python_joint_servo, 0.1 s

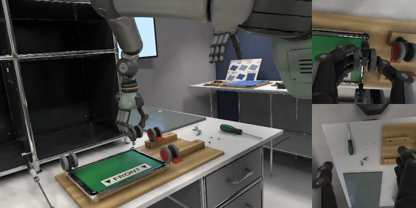R joints -39 146 63 115 -76 39 76, 455 -169 346, 0 0 -100, 0 100 0, 126, tips 0 -75 145, 23 74 147, 0 74 147, -23 74 147. L joints 106 23 -123 79 -65 19 -124, 621 189 113, 1 0 -100, 0 -100 0, 34, tips 0 27 144, 23 -24 147, 0 -25 147, -23 -25 146. Torso joints 828. Base. Camera -124 651 371, 78 -60 -19, -62 -78 -9
right.servo_j([-0.672, 2.554, 1.095, 2.008, -1.329, 0.683, 1.326])
right.gripper.move(0.126)
right.move_thumb(0.000, -0.075, 0.145)
right.move_index(0.023, 0.074, 0.147)
right.move_middle(0.000, 0.074, 0.147)
right.move_ring(-0.023, 0.074, 0.147)
left.servo_j([1.851, 0.408, -2.152, 1.382, -1.143, 0.328, -2.166])
left.gripper.move(0.034)
left.move_thumb(0.000, 0.027, 0.144)
left.move_index(0.023, -0.024, 0.147)
left.move_middle(0.000, -0.025, 0.147)
left.move_ring(-0.023, -0.025, 0.146)
torso.move(0.828)
base.move(0.000, 0.000, 0.000)

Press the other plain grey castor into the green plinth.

left.servo_j([1.842, 0.391, -2.158, 1.343, -1.139, 0.340, -2.183])
left.gripper.move(0.020)
left.move_thumb(0.000, -0.008, 0.127)
left.move_index(0.023, -0.004, 0.140)
left.move_middle(0.000, -0.004, 0.140)
left.move_ring(-0.023, -0.006, 0.141)
